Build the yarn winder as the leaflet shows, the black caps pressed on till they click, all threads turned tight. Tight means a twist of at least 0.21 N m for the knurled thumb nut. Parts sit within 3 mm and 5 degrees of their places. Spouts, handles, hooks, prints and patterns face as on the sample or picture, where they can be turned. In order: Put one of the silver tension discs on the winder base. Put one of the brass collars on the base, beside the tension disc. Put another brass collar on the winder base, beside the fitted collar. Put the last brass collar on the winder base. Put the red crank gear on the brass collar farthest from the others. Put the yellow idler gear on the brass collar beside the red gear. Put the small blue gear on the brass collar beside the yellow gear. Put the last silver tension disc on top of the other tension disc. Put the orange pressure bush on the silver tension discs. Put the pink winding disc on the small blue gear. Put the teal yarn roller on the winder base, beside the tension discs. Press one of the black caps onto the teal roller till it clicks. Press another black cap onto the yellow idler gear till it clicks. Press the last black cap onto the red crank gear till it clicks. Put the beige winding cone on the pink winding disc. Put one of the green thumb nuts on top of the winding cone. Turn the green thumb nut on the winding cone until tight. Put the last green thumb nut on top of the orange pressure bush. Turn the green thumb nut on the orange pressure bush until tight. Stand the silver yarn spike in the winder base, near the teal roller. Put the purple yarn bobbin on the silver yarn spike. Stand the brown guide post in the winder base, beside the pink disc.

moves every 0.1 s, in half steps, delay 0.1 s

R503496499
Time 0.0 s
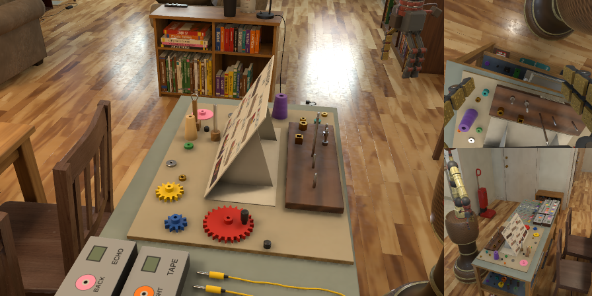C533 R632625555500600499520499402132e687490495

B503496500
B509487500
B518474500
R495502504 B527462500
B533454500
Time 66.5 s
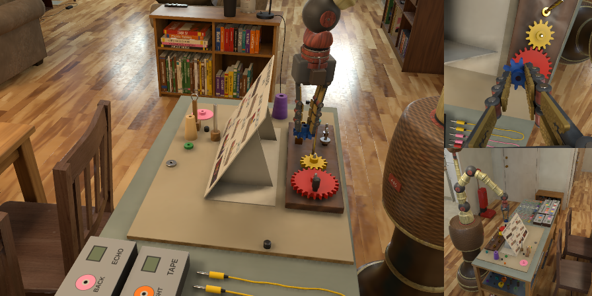C533 R558635493499600502599501512022e636497505

R557482615498506499500
R548498601
R539510582501504498500
R522512550
R509508524
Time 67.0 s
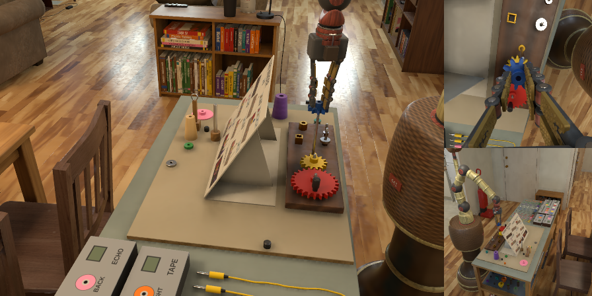C533 R571633520499600499600501507022e648494513

hold
hold
hold
hold
R502506501
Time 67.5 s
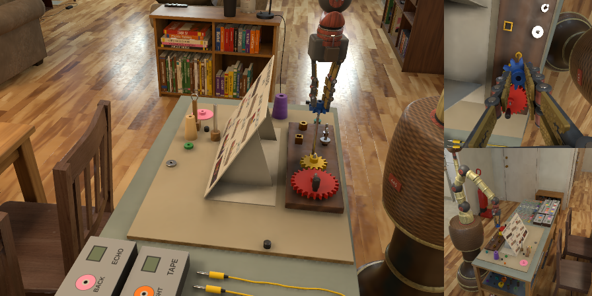C533 R571634521500600500600500507022e648494513

R503520499500498500500
R503538499
R502552501
R502570501
R502582501
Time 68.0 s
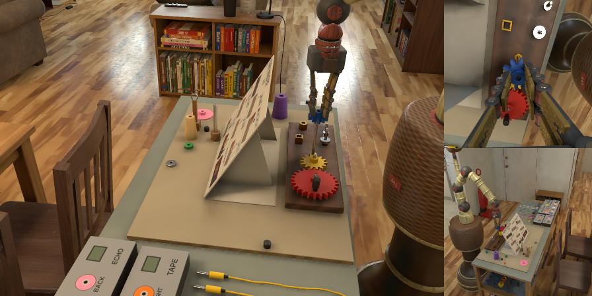C533 R571645521500600500600500508022e639498514

R503590499
R503588499
R503578499
R503564502
R503546502
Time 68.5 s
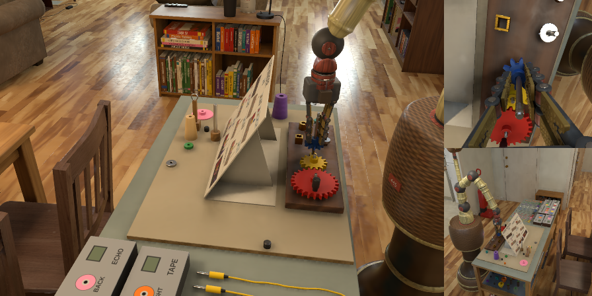C533 R571667521500600500600500508022e623507516

R503530499500500500512
R503514499
hold
hold
hold
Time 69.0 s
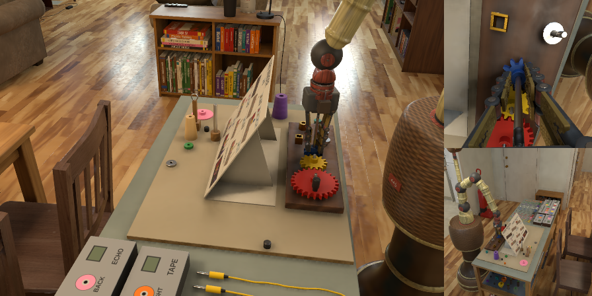C533 R571671521500600500600500508024e620510516

hold
hold
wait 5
R501498498
hold
hold
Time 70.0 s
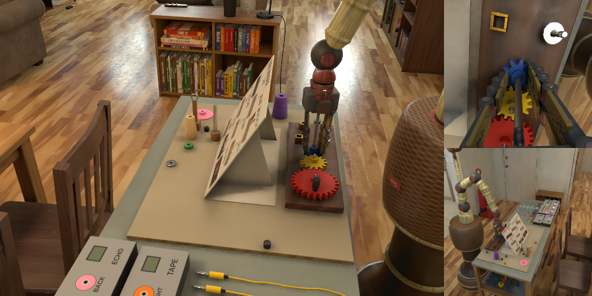C533 R571671521500600500600500508034e620510516

hold
R502470501
R502438501
R500396500
R504376500
R500372500
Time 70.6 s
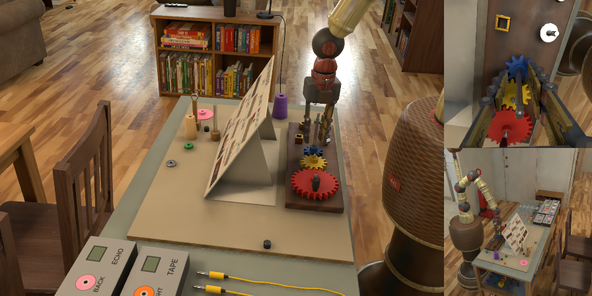C533 R571657521500600500600500508034e634501514

R498382499500502500500
R479390500501508498500
R456394500499518497503
R428398501499528497500
R409404499498536499504
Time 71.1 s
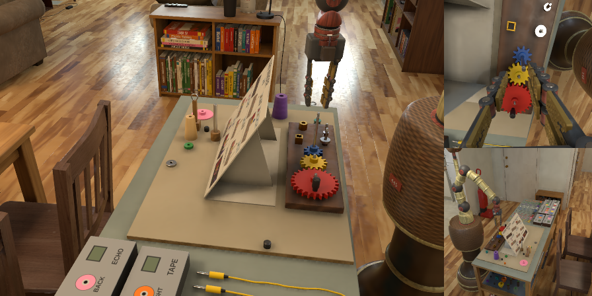C533 R567631521500600500600500502034e646494513

R394414500500540500500
R385426499500542500506
R375452500500544500500
R370480502500546500500
R371516500500548500500
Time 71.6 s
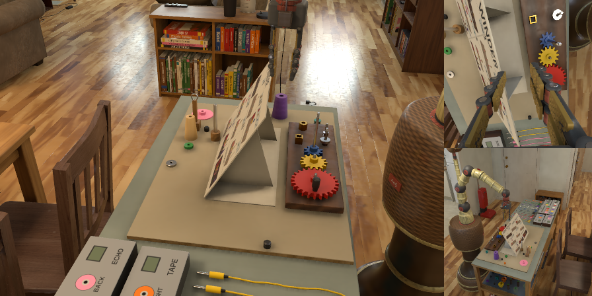C533 R540611520501600500595500469040e633495513

R375542500501548503504
R388568498501548503500
R398584497501546503503
R405596497501546503500
R408600496500546504500
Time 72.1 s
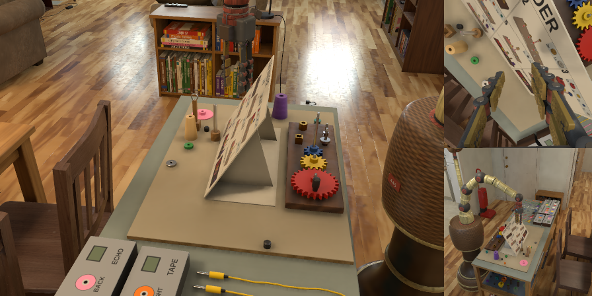C533 R507626520502600500572499430046e598515514

R409600494500546504500
R409602494500546504500
R409602494501546503500
R411604495501546503500
R413604494500546504500
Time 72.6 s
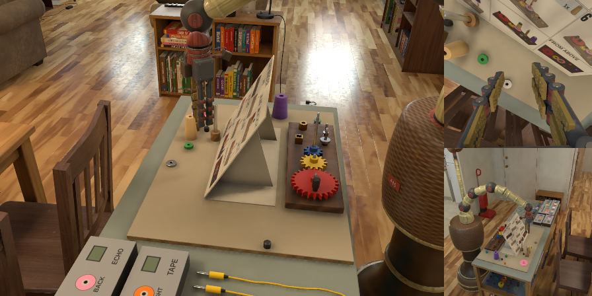C533 R483651519502600500538499408046e575541515

R420604496500544504500
R433594496500536504500
R451580497501526503500
R474550497501516503500
R492520498
